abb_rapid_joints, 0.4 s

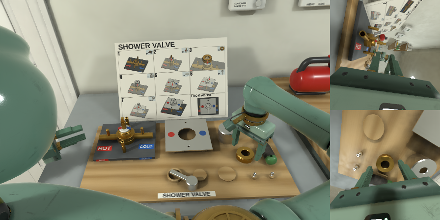R joints 87 72 -78 103 122 -111 -62, 469 -409 52, -1 -1 -100, 78 62 -1, 72. L joints 49 58 -61 116 -16 16 -22, 502 99 116, 43 -90 0, 0 0 100, 26. Torso joints 267. Base. Camera -15 -179 599, 78 2 -62, -1 -100 -5
T_ROB_R: MoveAbsJ [86.8,71.8,-77.7,102.8,121.6,-110.8,-62.0], vmax, fine, tool0;
T_ROB_R: g_MoveTo 71.6;
T_ROB_L: MoveAbsJ [49.3,58.4,-60.6,115.6,-15.7,15.6,-21.7], vmax, fine, tool0;
T_ROB_L: g_MoveTo 26.0;
Set_torso [266.7];
Set_base [0.0,0.0,0.0];

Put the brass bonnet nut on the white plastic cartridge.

T_ROB_R: MoveAbsJ [84.9,71.6,-77.7,102.7,119.1,-108.3,-63.2], vmax, fine, tool0;
